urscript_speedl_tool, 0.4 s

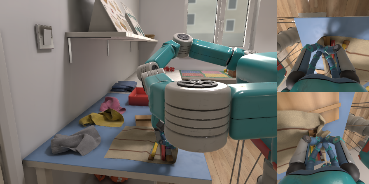R 112 305 718, 35 94 -7, 53 -26 -81, 1, tips 0 -9 120, 6 0 118, 0 4 117, -7 0 119. L 104 315 552, 26 96 -5, -80 19 -57, 0, tips 0 2 117, 7 0 120, 0 -10 121, -7 0 120. Base. Camera 371, 0 24 97, 100 0 0

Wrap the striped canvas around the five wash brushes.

speedl(in_tool([-0.007, -0.014, 0.003, -0.04, 0.05, 0.00]), a=5) # right
rq_move(255) # right
set_thumb([0.000, 0.000, 0.000]) # right
set_index([0.000, 0.000, 0.000]) # right
set_middle([0.000, 0.000, 0.000]) # right
set_ring([0.000, 0.000, 0.000]) # right
speedl(in_tool([-0.016, 0.022, -0.004, 0.08, 0.08, 0.00]), a=5) # left
rq_move(255) # left
set_thumb([0.000, 0.000, 0.000]) # left
set_index([0.000, 0.000, 0.000]) # left
set_middle([0.000, 0.000, 0.000]) # left
set_ring([0.000, 0.000, 0.000]) # left
set_base([0.000, 0.000, 0.000])
